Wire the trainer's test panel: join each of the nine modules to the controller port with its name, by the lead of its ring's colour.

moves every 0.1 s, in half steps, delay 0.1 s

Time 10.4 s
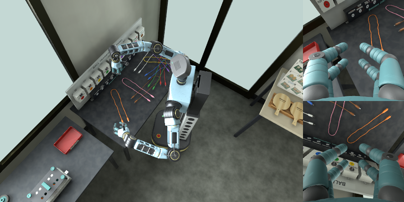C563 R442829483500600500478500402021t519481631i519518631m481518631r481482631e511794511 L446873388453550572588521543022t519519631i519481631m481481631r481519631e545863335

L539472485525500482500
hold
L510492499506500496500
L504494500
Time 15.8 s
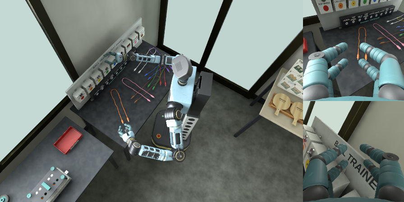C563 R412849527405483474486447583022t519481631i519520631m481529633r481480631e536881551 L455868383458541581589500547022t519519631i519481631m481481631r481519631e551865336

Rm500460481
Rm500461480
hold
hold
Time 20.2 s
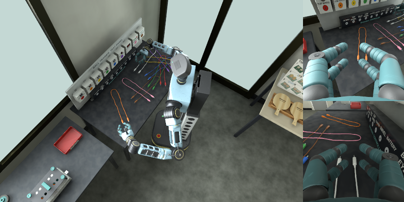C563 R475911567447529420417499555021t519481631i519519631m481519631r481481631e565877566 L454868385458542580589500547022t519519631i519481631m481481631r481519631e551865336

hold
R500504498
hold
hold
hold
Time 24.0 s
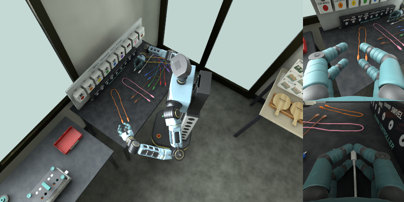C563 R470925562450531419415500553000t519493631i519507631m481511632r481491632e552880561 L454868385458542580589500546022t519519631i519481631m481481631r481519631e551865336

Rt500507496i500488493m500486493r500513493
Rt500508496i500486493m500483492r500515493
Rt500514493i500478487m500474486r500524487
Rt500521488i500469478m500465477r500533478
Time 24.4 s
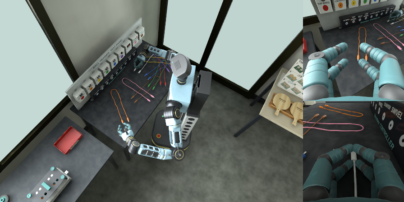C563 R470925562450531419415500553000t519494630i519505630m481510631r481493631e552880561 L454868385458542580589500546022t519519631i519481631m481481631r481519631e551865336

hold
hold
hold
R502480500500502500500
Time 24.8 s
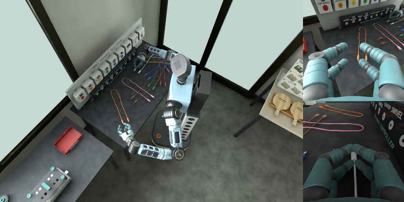C563 R470925562450531419415500553000t519495630i519504630m481510631r481494631e552880561 L454868385458542580589500546022t519519631i519481631m481481631r481519631e551865336

R502456498500506498500
R499436492506516496500
R497430480511526491500e603490525
R492436467517534487500e607480525
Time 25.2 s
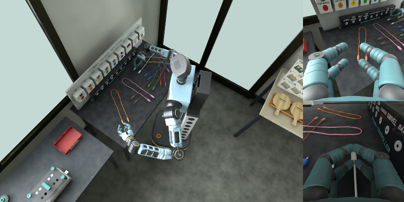C563 R469919562447534422417500556000t519495630i519504630m481509631r481494631e557880562 L454868385458542580589500546022t519519631i519481631m481481631r481519631e551865336

R489446459519538483500e596470527
R485458455521538481500e576460527
R481468453521538479500
R481476453520538477500
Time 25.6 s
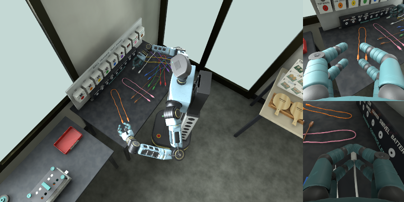C563 R467912556437547438430500571000t519495630i519504630m481509631r481494631e572876566 L454868385458542580589500546022t519519631i519481631m481481631r481519631e551865336

R481482453520538477500
R481486453518538475500
R481488455516540477500
R481490455512542477500
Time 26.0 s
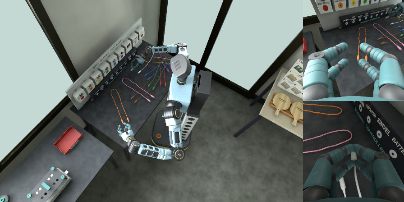C563 R463910550434562457446500584000t519495630i519504630m481509631r481494631e576867572 L454868385458542580589500546022t519519631i519481631m481481631r481519631e551865336

R481492457509544479500
R481494457507546482500
R479494458505548488500
R481494459502550496500
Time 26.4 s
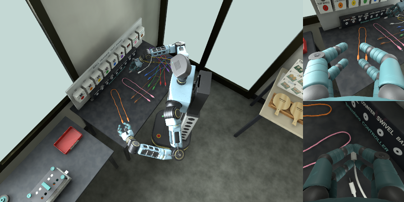C563 R460910543434571476466501594000t519495630i519504630m481509631r481494631e572865573 L454868385458542580589500547022t519519631i519481631m481481631r481519631e551865336

R481494459502552504500
R483494461499552512500
R485496461499550520500
R486496463500546526500
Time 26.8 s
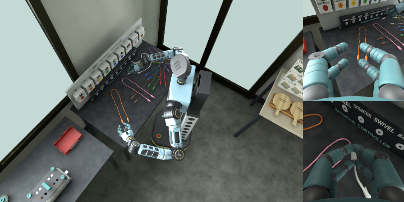C563 R457909537429571494492500600000t519495630i519504630m481509631r481494631e568875567 L454868385458542580589500547022t519519631i519481631m481481631r481519631e551865336

R488496463502542530500
R488498465504540532500e506570418
R488500465506540534500e504566412
R486504465508538535500
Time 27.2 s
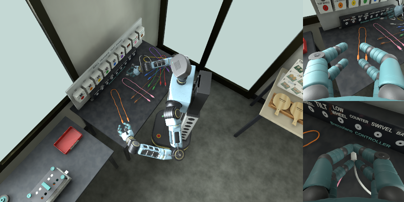C563 R455909532420559512514500599000t519495630i519504630m481509631r481494631e568887556 L454868385458542580589500546022t519519631i519481631m481481631r481519631e551865336

R482506465510538535500
R478510468512538535500
R472512472512538533500
R467518482514538531500
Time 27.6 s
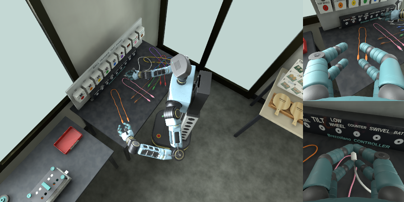C563 R451910527416543531535500594000t519495630i519504630m481509631r481494631e568896541 L454868385458542580589500547022t519519631i519481631m481481631r481519631e551865336

R462524491514536527500
R460528503513532521500
R459528511509526515500
R471522512505516508500
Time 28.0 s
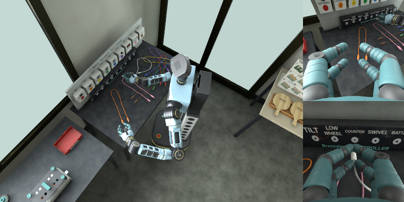C563 R445913526418529550552500585000t519495630i519504630m481509631r481494631e563901527 L454868385458542580589500547022t519519631i519481631m481481631r481519631e551865336

hold
R496506506502504502500
hold
hold
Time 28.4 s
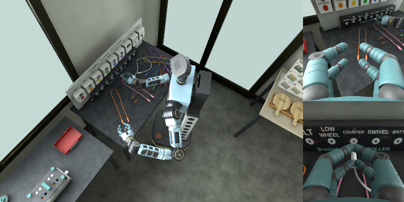C563 R442915528420526555556500583000t519495630i519504630m481509631r481494631e559901523 L454868385458542580589500547022t519519631i519481631m481481631r481519631e551865336

hold
Rt500503498i500486492
Rt500488501i500505499m500478488r500521488
hold
Rt500487501i500506500
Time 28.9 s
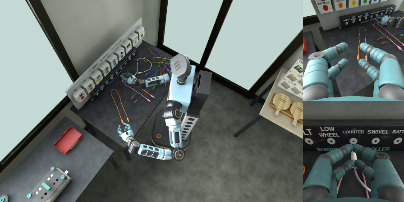C563 R442915528421526555557499582000t519491630i519504629m481510631r481493631e559901523 L454868385458542580589500546022t519519631i519481631m481481631r481519631e551865336

Rt500491500i500508501
Ri500509501
Rt500498500i500509501m500484493r500515492
hold
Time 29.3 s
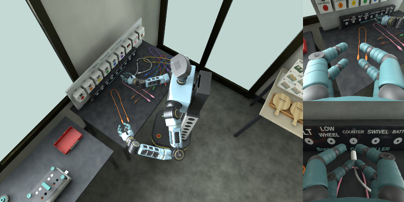C563 R442915528421526555557499582018t519478631i519513630m481510631r481493631e559901523 L454868385458542580589500546022t519519631i519481631m481481631r481519631e551865336

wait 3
R502498502
hold
hold
R491500509498504498500
R479500515496508496500
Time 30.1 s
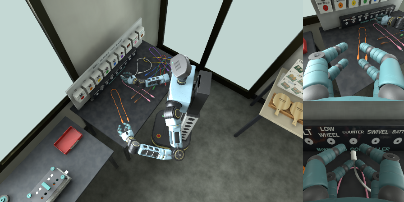C563 R442915528421526555557499582025t519478631i519519630m481510632r481493631e559901523 L454868385458542580589500546022t519519631i519481631m481481631r481519631e551865336

R469498520496512496500
R466498522496512496500
R471498518e460492495
R479498517498506498500
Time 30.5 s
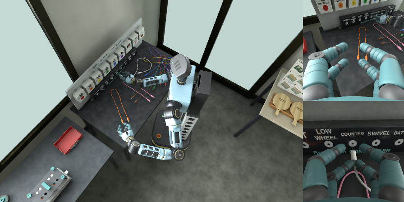C563 R438915530424528558561499580025t519478631i519519630m481510632r481493631e554901521 L454868385458542580589500547022t519519631i519481631m481481631r481519631e551865336

R485498513
R489498511
R491498509
R491498507
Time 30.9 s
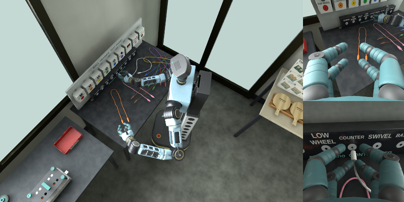C563 R435915533426530560563499578025t519478631i519519630m481510632r481493631e550900521 L454868385458542580589500546022t519519631i519481631m481481631r481519631e551865336

R493500508
R493500508
R496500506
hold
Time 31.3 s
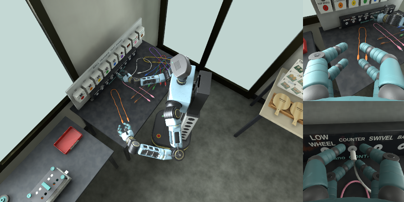C563 R434915534426530560563499578025t519478631i519519630m481510632r481493631e549899521 L454868385458542580589500547022t519519631i519481631m481481631r481519631e551865336

hold
hold
R493498508500492500500
R489498509500484502500
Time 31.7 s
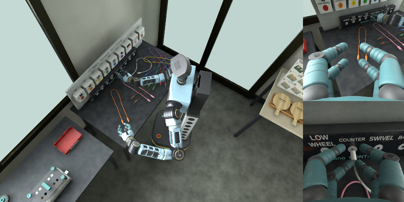C563 R434915534426530560563499578025t519478631i519519630m481510632r481493631e548899521 L454868385458542580589500546022t519519631i519481631m481481631r481519631e551865336

R485500513
R483502517500490502500
R483502517
R479502519
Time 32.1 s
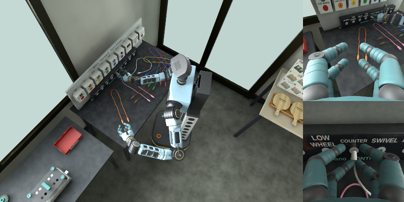C563 R432915534422530555558500582025t519478631i519519630m481510632r481493630e549899523 L454868385458542580589500546022t519519631i519481631m481481631r481519631e551865336

R477502520
R472504522
hold
R483502515i500504500
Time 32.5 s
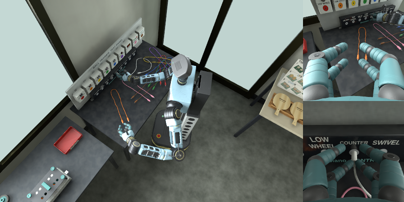C563 R431915535422531554557500582025t519478631i519519630m481510631r481493630e548899524 L455868384458542580589500546022t519519631i519481631m481481631r481519631e551865336

R493500508i500504501
R506496498
R508496497
Rm500490496
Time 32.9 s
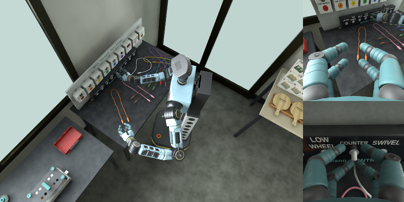C563 R431915535422531554557500582028t519478631i519522631m481510631r481493630e548899524 L454868384458542580589500547022t519519631i519481631m481481631r481519631e551865336

Rr500513494
hold
R504496500
hold
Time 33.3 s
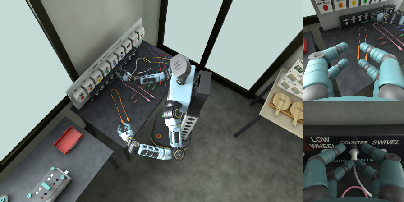C563 R431915535422530554557500582028t519478631i519523631m481511631r481493630e549899524 L454868385458542580589500546022t519519631i519481631m481481631r481519631e551865336

Rt500503500i500497500m500508499r500494500
Rm500511499r500484501
R506496498m500511499r500482500
R519486491m500505500r500489501
R536472478m500500501r500498500e526506504
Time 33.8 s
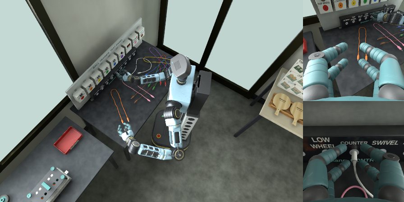C563 R432915535421529554557500582023t519480631i519520631m481519631r481482631e549899524 L454868385458542580589500546022t519519631i519481631m481481631r481519631e551865336

R557454464r500502500
R571440453r500503500
R575438451m500499500
R569442457
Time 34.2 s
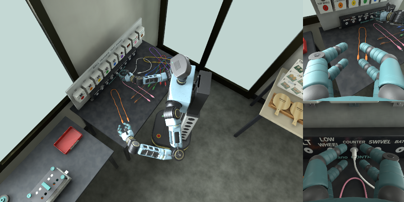C563 R438909530421530554557500582022t519481631i519520631m481520631r481480631e554900523 L454868385458542580589500546022t519519631i519481631m481481631r481519631e551865336

R548460471
hold
R512490495
hold
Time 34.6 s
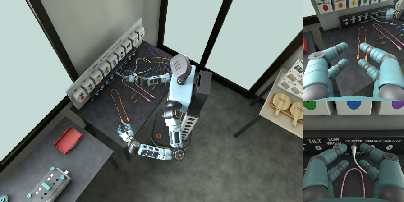C563 R447902524421530554557500582022t519481631i519520631m481519631r481481631e560902521 L454868385458542580589500546022t519519631i519481631m481481631r481519631e551865336

hold
hold
B500499500
B497493500
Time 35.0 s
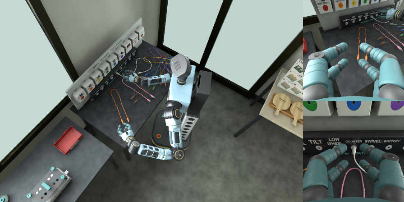C563 R447902524421530554557500582022t519481631i519520631m481519631r481481631e560902521 L454868385458542580589500546022t519519631i519481631m481481631r481519631e551865336

B493483500
B488470500
B483458500
B479449499
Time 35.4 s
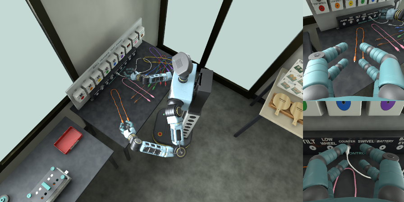C563 R452902531422530555557499582022t519481631i519520631m481519631r481481631e564902527 L459868392458542580589500546022t519519631i519481631m481481631r481519631e555865342

B477443499
B476440500
B476440500
B477443500
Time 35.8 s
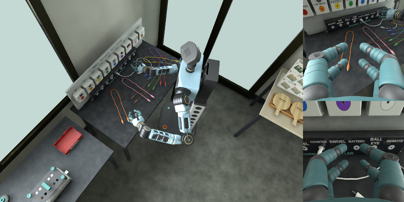C563 R467902554422530554557500582022t519481631i519520631m481519631r481481631e578902548 L474868414458542580589500546022t519519631i519481631m481481631r481519631e569865362

B480449499
B483457500
B487468500
B492480500
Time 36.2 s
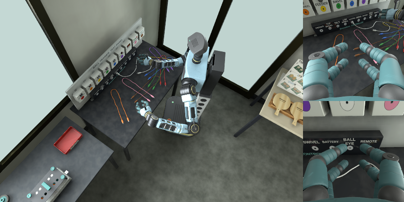C563 R480902572421530554557500582022t519481631i519520631m481519631r481481631e591902567 L486868433458542580589500546022t519519631i519481631m481481631r481519631e582865382

B497492500
hold
hold
hold
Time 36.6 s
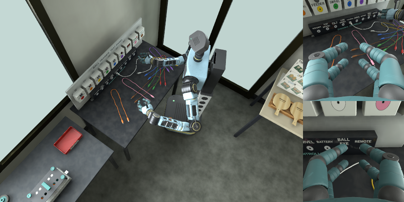C563 R481902575422530554557500582022t519481631i519520631m481519631r481481631e595902572 L488868435458542580589500546022t519519631i519481631m481481631r481519631e585865387

hold
R506500504500498500500
R516500503498490498500
R528502502498480496500
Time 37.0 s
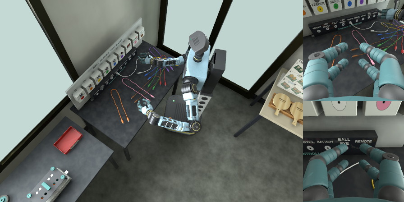C563 R482902575421530554557500582022t519481631i519520631m481519631r481481631e595902572 L488868435458542580589500546022t519519631i519481631m481481631r481519631e585865386

R540502503496470494500
R548502503495462490500
R550500503493456485500
R546500503491452481500e553462602
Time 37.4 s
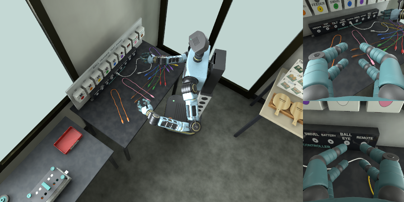C563 R487902575415534541543499590022t519481631i519520631m481519631r481481631e602901578 L488868435458542580589500546022t519519631i519481631m481481631r481519631e585865386

R542498501491452479500e541450611
R540498501494452478500
R538500501496452476500
R536500500498452476500
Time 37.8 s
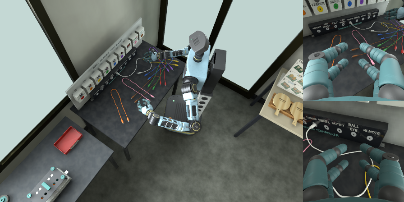C563 R493903574412545518519500598022t519481631i519520631m481519631r481481631e609894594 L488868435458542580589500546022t519519631i519481631m481481631r481519631e585865386

R532500500498452474500
R532500500500454474500
R530500500500454474500
R530500500502452476500e488396585
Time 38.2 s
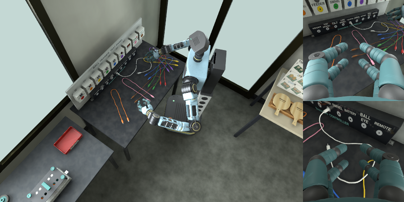C563 R498903574417556496494499600022t519481631i519520631m481519631r481481631e611883610 L488868435458542580589500546022t519519631i519481631m481481631r481519631e585865386

R530502500504452476500e485394577
R530500500505452478500
R530502500505452480500
R532502500505450482500
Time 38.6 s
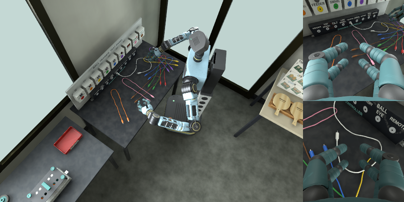C563 R503904572428566477469499595022t519481631i519520631m481519631r481481631e609868622 L488868435458542580589500546022t519519631i519481631m481481631r481519631e585865386

R532500500507448486500
R532500500507448488500
R532500500505448492500
R534502500502448494500
